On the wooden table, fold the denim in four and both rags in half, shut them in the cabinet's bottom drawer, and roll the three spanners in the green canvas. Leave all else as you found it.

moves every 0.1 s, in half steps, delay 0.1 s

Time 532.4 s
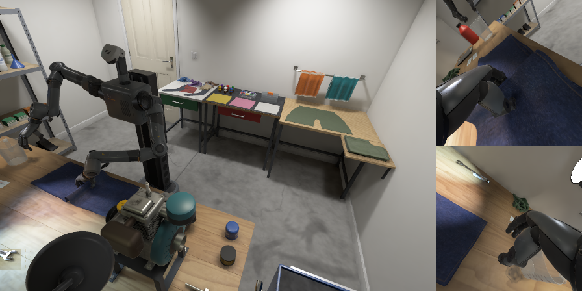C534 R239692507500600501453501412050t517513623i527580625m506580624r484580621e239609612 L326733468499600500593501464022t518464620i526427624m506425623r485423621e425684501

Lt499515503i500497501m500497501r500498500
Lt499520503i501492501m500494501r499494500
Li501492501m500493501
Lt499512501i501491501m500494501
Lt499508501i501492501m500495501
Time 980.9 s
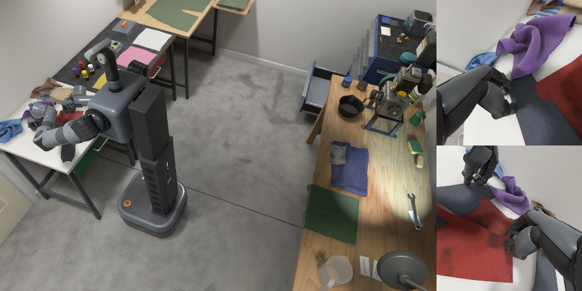C553 R288879586496600501402496519004t518544618i525563623m506567623r486566621e402834582 L254878549512599491595486471030t517477623i526430625m506430625r485430621e316802470

Rt499493503m500500502r500498500
Rr500498500 L500504500
Rt499494502i500502501r500498500
Rt499493502i500502501r500499500 L500506500
Rt499491502i500501501m500499501r500502500
R502512502t499495502m500501501r500499500
Rt500500501i500499500m500499500
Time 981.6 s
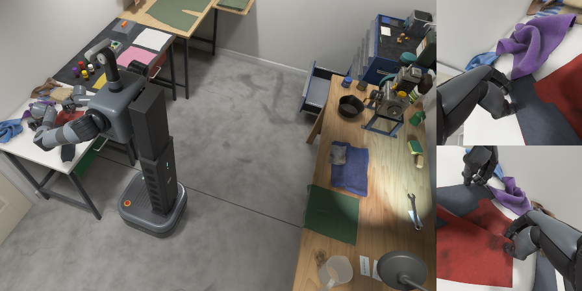C553 R288879586496600501402496519011t517537622i525564624m506565624r486562621e402834582 L254878549512599491595486471030t517477623i526430625m506430625r485430621e316802470

Rt500504499i500497499
R502512502t501507499i500496499m500498500
Rt501513495i499492498m500496499r500499500
Rt502519492i499489496m500494498
Rt503525487i499485494m500491497r500499500 L500504500
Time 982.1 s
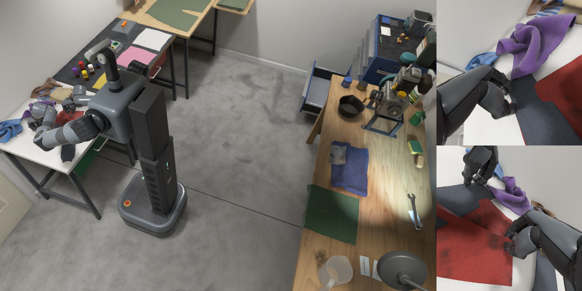C553 R288879586497600501402496519004t518541621i525561623m506564623r486561621e402834582 L254878549512599491595486471030t517477623i526430625m506430625r485430621e316802470

Rt504525487i499485494r500499500
R502510500
Rt505524487i499485494m500491497r500499500
R502512500i499484494m500490497r500499500
Rt505524487
Rr500499500
Rt505525487m500490497r500499500
Ri499484493 L500506500
Rt505525486i499483493m500489497r500499500
Rt505525486r500499500
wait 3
R502492502
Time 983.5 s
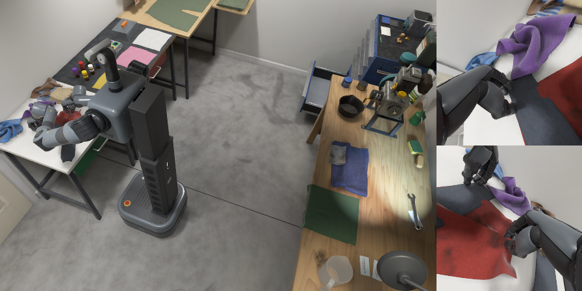C553 R288879586496600501402496519000t517545620i525559623m506563624r487557621e402834582 L254878549512599491595486471030t517477623i526430625m506430625r485430621e316802470

R507484505499500496500 Li500501500
R507476507t505525487m500491497r500499500
R507470505498500498500i499482493 L502504498
R507466507t505525486 L502504498i500499501
R507468509t505526486r500499500
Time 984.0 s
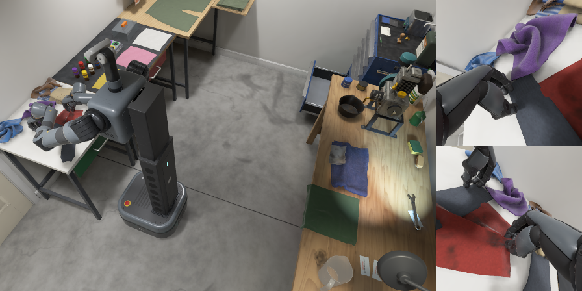C553 R290873587498600500402498519000t516546620i525559624m506560624r487557621e403834583 L254878549512599491595486471030t517477623i526431625m506430625r485430621e316802470

R509470509i498481492m500490496r500499500
R509470507 Li500499500
R507470509500500502500r500499500
R508472511
R509470509t506526485r500499500 Li500498500
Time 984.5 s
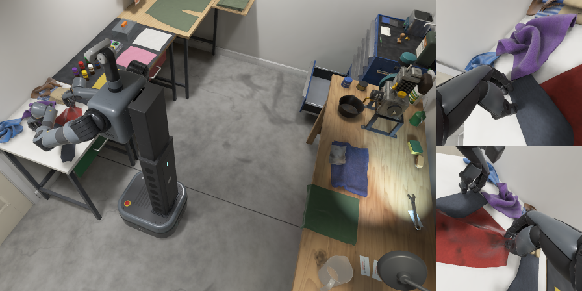C553 R292865590497600500402497520000t516546621i525559624m506560624r487555621e405833585 L254878549512599491595486471030t517477623i526431625m506430625r485430621e316802470

R509470507500502500500
R509472509
R510472511
R507470509500500502500
R507472507
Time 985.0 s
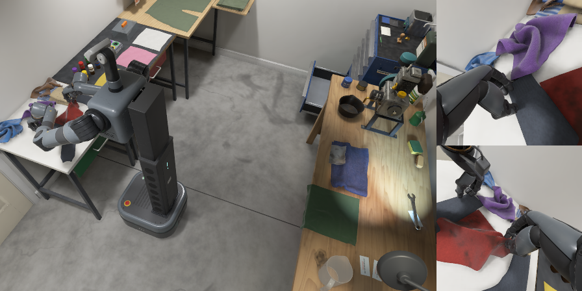C553 R295857592497600500402497521000t516546621i525559624m506560624r487555621e406833587 L254878549512599491595486471030t517477623i526430624m506430625r485430621e316802470

R505482505
hold
hold
hold
hold
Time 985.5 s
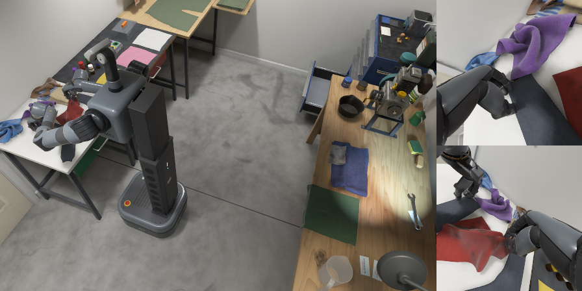C553 R296853593496600501402496521000t516546621i525559624m506560624r487555621e406833587 L254878549512599491595486471030t517477623i526430624m506430625r485430621e316802470

hold
Li500498501
hold
R500496498
R503482493
R505466489502502502500 L500504500
R505462489
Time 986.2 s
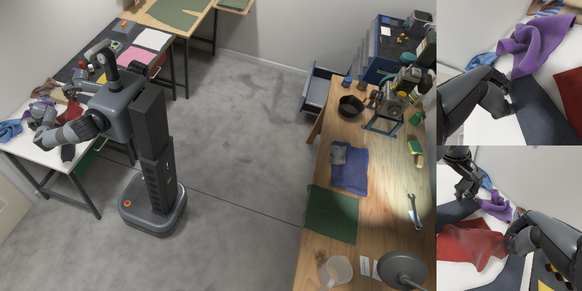C553 R296851592496600501402496521000t516546621i525559624m506560624r487555621e406833587 L254878549512599491595486471030t517477623i526431625m506430625r485430621e316802470

R505462489500502502500 Li500497500
R505462489500502502500
R505462489500502502500
R504462487500502502500
R504460487
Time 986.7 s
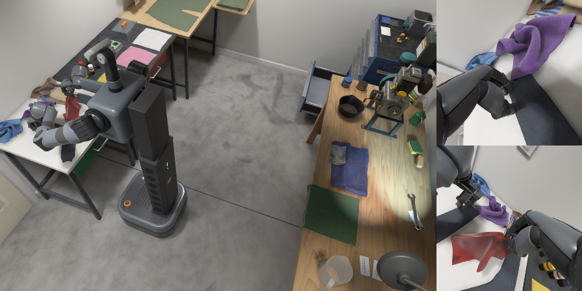C553 R297841589493600502403493523000t516546620i525559624m506560624r487555621e404833587 L254878549512599491595486471030t517477623i526430624m506430625r485430621e316802470

R505462489500500502500
R505462489500502502500
R504460487500502502500
R504458483502502502500
R504460483502502502500
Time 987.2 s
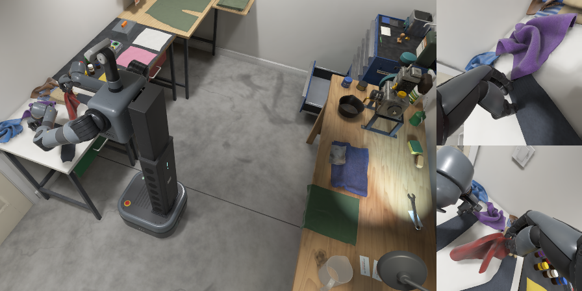C553 R299830586491600502403491524000t516546620i525559624m506560624r487555621e401832586 L254878549512599491595486471030t517477623i526430624m506430625r485430621e316802470

R504460483500502502500 Li500497501
R504458483
R504460485500502502500
R504460485
R504460483500500502500
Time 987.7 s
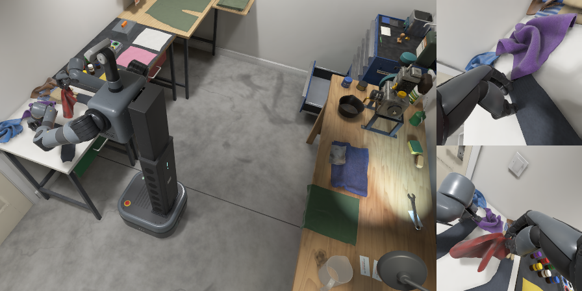C553 R300819581489599503404489526000t516546620i525559624m506560624r487555621e395831586 L254878549512599491595486471030t517477623i526430625m506430625r485430621e316802470

R504460483501502504500
R502466488
R501480494
hold
hold
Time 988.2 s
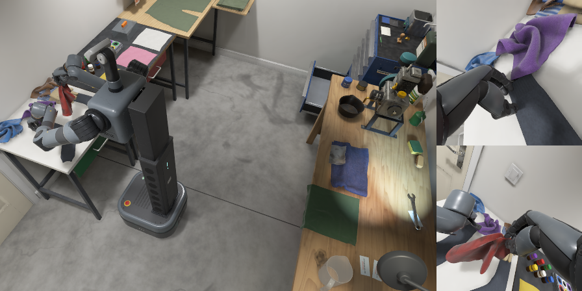C553 R301810578487599504405486527000t516546620i525559624m506560624r487555621e390829585 L254878549512599491595486471030t517477623i526430625m506430625r485430621e316802470

hold
hold
hold
Li500496500
hold
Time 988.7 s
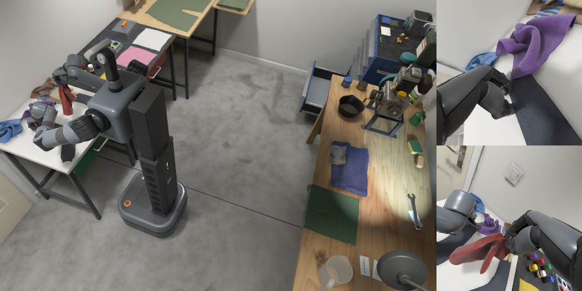C553 R301810578487599504405486527000t516546620i525559624m506560624r487555621e390829585 L254878549512599491595486471030t517477623i526430625m506430625r485430621e316802470

hold
hold
hold
hold
hold
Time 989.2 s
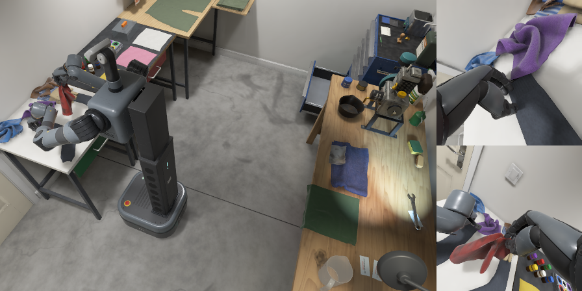C553 R301810578487599504405486527000t516546620i525559624m506560624r487555621e390829585 L254878549512599491595486471030t517477623i526430624m506430625r485430621e316802470

Li500497501
hold
hold
hold
R498500500
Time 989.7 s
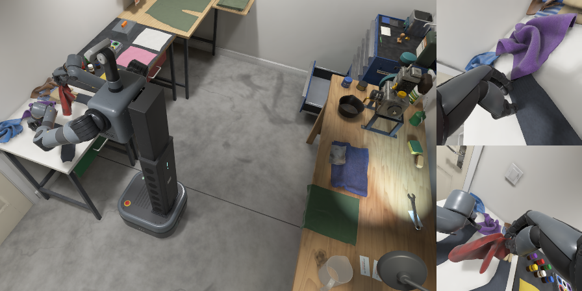C553 R301810578487599504405486527000t516546620i525559624m506560624r487555621e390829585 L254878549512599491595486471030t517477623i526430625m506430625r485430621e316802470

hold
hold
hold
hold
hold
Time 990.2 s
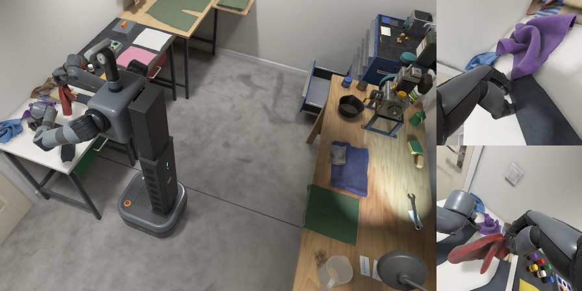C553 R301810578487599504405486527000t516546620i525559624m506560624r487555621e390829585 L254878549512599491595486471030t517477623i526430625m506430625r485430621e316802470

hold
hold
hold
hold
Li500497501
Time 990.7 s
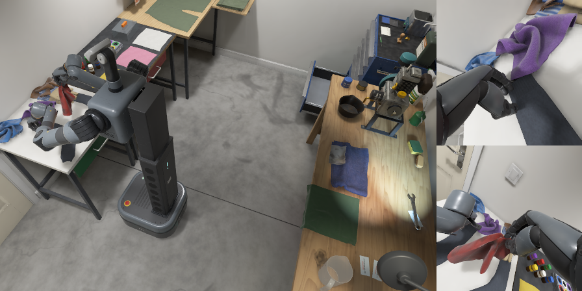C553 R301810578487599504405486527000t516546620i525559624m506560624r487555621e390829585 L254878549512599491595486471030t517477623i526430625m506430625r485430621e316802470

L502490500
L506468497
L510450497i500501500
L511444494i500502499
L514444488504500501500
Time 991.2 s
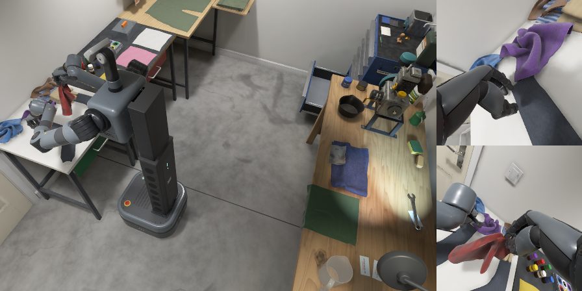C553 R301810578487599503405487527000t516546620i525559624m506560624r487555621e390829585 L255871549512599491595486471031t517477623i526428625m506430625r485430621e314801466

L522448469514502502500
L530452453525502503500i500501500
L533452447529502502500e513494391
L533454449529502502500
L533454451527504502500
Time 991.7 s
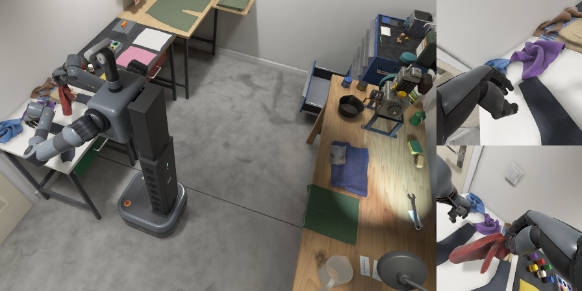C553 R301810578487599504405487527000t516546620i525559624m506560624r487555621e390829585 L263855538509599512595495468030t517477623i526430625m506430625r485430621e316799439

L534454453527504502500
L531454451529502502500
L531456451528502500500
L531456449527502502500
L531456451527502502500
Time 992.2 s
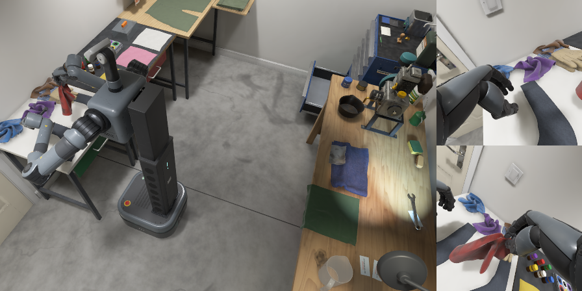C553 R301810578487599503405487527000t516546620i525559624m506560624r487555621e390829585 L272843525507593536594506466030t517477623i526430625m506430625r485430621e328795416

L532456453529504502500
L532456453529504502500
L531456451527502502500
L527464462520502501500
L514484482510502501500
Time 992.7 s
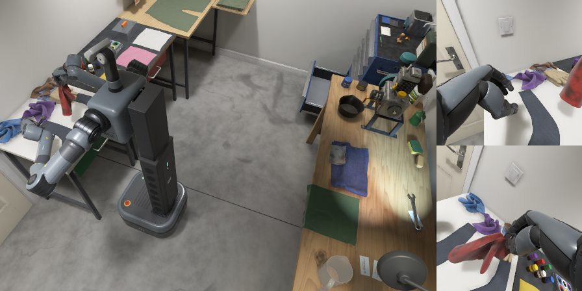C553 R301810578487599503405487527000t516546620i525559624m506560624r487555621e390829585 L279831514506583556593516467030t517477623i526430625m506430625r485430621e341787401

hold
hold
hold
hold
L502498498
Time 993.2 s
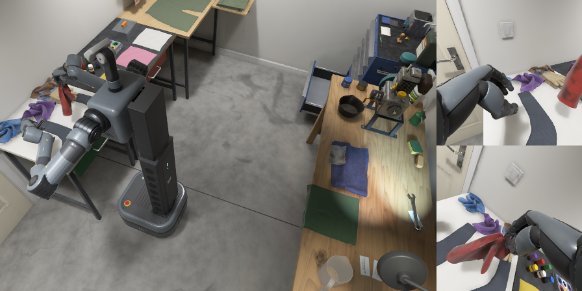C553 R300810578487599504405487527000t516546620i525559624m506560624r487555621e390829585 L280830513506581558593517466030t517477623i526430625m506430625r485430621e344785398

L502498500
hold
hold
L502500500
hold
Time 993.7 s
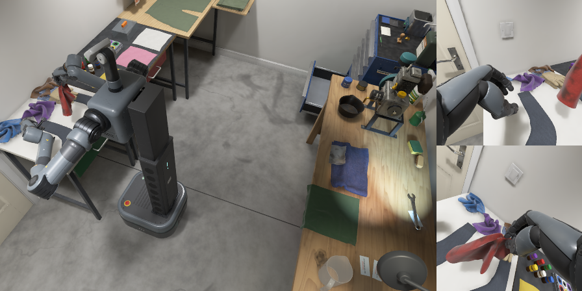C553 R301810578487599504405487527000t516546620i525559624m506560624r487555621e390829585 L280830513506581558593517466030t517477623i526430625m506430625r485430621e344785398

hold
hold
hold
hold
R500496500 L500496500
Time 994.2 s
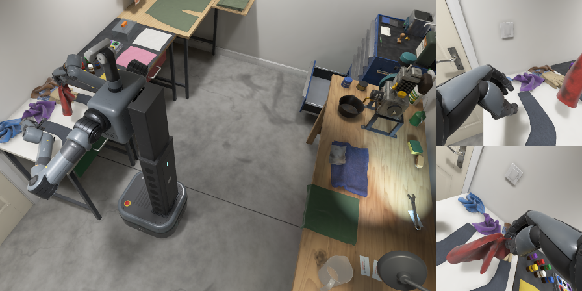C553 R301810578487599504405487527000t516546620i525559624m506560624r487555621e390829585 L281830513506581558593517466030t517477623i526430625m506430625r485430621e344785398

R502484500e500484500 L500484500e498478500
R502466500e502466500 L500466500e498462500
R500454500e500456500 L500454500e500454500
R500450500e496454501 L502450500e500452498
R500452500e496456501 L500452500e500452498
